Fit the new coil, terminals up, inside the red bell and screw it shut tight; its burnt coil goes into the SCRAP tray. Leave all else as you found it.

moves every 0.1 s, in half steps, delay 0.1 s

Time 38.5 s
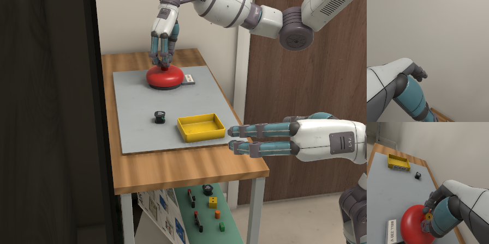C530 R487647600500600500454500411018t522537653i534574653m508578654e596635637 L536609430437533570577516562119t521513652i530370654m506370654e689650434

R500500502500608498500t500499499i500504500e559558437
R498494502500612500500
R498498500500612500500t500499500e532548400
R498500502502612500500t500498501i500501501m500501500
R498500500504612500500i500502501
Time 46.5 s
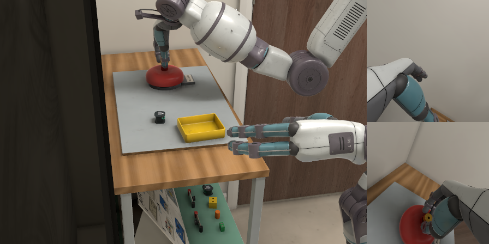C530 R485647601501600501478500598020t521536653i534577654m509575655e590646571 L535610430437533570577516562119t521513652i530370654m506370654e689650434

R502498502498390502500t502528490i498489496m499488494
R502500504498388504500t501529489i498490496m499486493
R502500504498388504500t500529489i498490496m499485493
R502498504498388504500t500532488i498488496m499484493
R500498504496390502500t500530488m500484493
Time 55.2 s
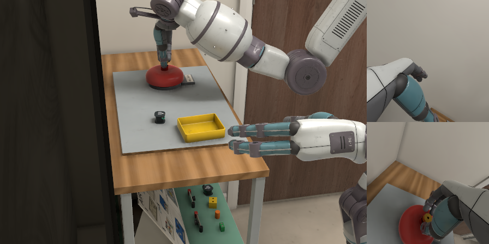C530 R485646601500600500502500600028t521533653i534582654m509582654e587643567 L536609430437533570577516562119t521513652i530370654m506370654e689650434

R500496498t500504500i500496500m500495500
Rt500504500i500496500
R500498500t500504500i500496500m500495500
R500498500500498500500t500499500i500498500m500499500
R500498500500490500500t501509498i499497499m499497499
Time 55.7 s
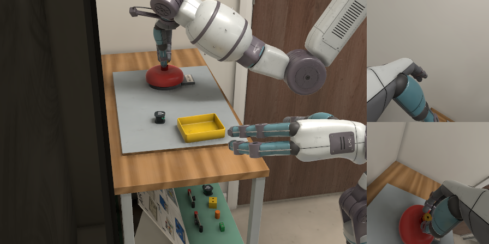C530 R485646601500600500502500600020t522536653i534577654m509576654e587643567 L536609430437533570577516562119t521513652i530370654m506370654e689650434

R500500500500454500500t502522493i498492497m499492496
R500502502500414502500t503530489i498488495m499487494
R502500504500394502500t503531488i498487495m499485493e571544590
R502500504500388504500t503533487i498487496m499485493
R502500504498388504500t502533486i498486495m499484493
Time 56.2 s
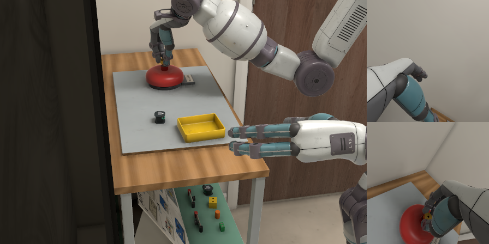C530 R485646600501600501442500581013t523541652i533574653m508575653e597650579 L536610429437532570577516562119t521513652i530370654m506370654e689650434

R502500504498388504500t501532487e545510618
R500500504498388504500t501530488i498487495m500486494
R500500504498390502500t500527490i498489496m501487494
R500500502496390502500t500525491i498490497m501488495
R500500502496388502500t500523492i498491497m500489495e486460605
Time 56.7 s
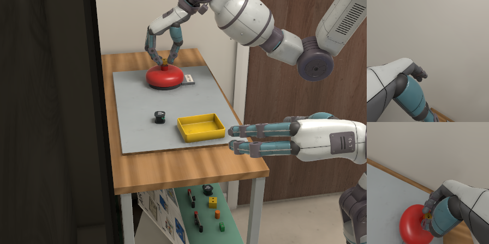C530 R486646600501600502400501491013t523541652i534573653m509575654e607651610 L536609430437533570577516562119t521513652i530370654m506370654e689650434

R500500500496388502500t500522492i498492497
R500500500496396502500t500520493i498492497m499489495e456450573
R500500500494436500500t500519494i499493498m500490496
R500500498496476500500
Rt500520494
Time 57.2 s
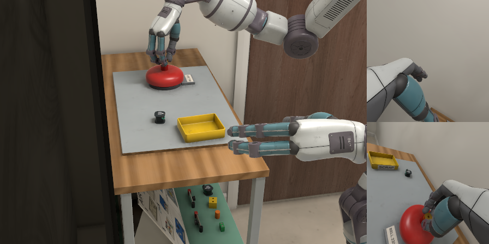C530 R486646600500600501438500422014t522540652i534573653m509575654e600640631 L535610430437533570577516562119t521513652i530370654m506370654e689650434

R500500498
Rt501520494i498495498
R498496498t502519494
R500492498t501518494m499490496
R500488498t501517494i499495498m499491496
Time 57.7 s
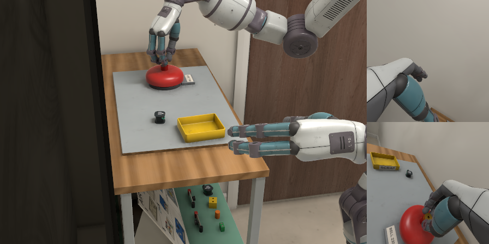C530 R486645600500600500438500421014t521540653i533573653m509576654e599640632 L536609430437533570577516562119t521513652i530370654m506370654e689650434

R500488498
Rt501518494i499494498m500490496
Rt502521493i499492497m500488495
Rt502523492i498490497m500487494
hold
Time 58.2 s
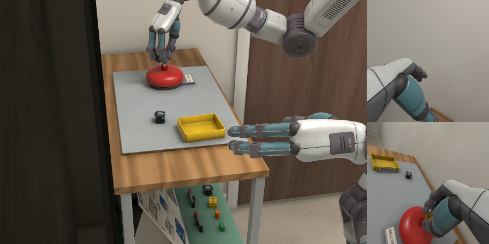C530 R486644600500600500438500421013t521541652i534573653m509576654e598639632 L536610430437533570577516562119t521513652i530370654m506370654e689650434

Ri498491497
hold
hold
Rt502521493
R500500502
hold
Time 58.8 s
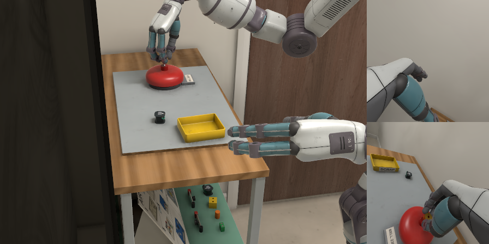C530 R486644600500600500438500421014t521541652i533573654m509576654e598639632 L536609430437533570577516562119t521513652i530370654m506370654e689650434

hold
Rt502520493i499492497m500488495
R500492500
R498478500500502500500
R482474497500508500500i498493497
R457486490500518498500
